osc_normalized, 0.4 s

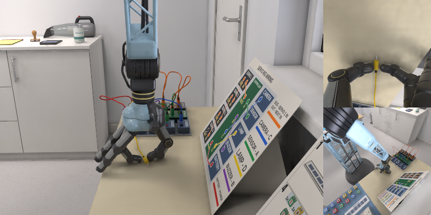R 567 -27 4, -2 0 -100, -100 4 2, 13, tips 0 -20 158, 30 125 157, 0 17 160, -30 123 159. Base. Camera 339 -862 463, 30 89 -33, 95 -33 -2

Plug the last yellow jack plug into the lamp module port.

[0.001, 0.000, -0.015, 0.000, 0.000, 0.000, 0.86, 0.000, 0.018, 0.001, 0.000, 0.000, 0.000, 0.000, -0.025, -0.003, 0.000, -0.006, 0.006, 0.000, 0.000, 0.000]
